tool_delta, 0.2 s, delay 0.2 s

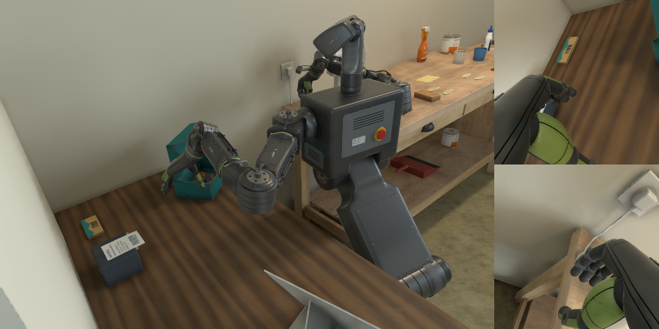R 223 567 1593, 1 100 0, -43 0 90, 43, tips 15 18 124, 21 76 125, 4 75 125, -13 76 122, -28 78 109. L -265 614 976, 0 100 0, 99 0 -11, 96, tips 16 12 123, 21 -105 124, 4 -105 125, -12 -106 122, -29 -104 102. Base. Camera 778, -5 49 87, 100 10 0

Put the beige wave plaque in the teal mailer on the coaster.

R500500500500500500499t500500500i500500500m500500500r500500500l500500500 L509407533502506487499t500500500i500500500m500499500r500500500l500501500 B500500500
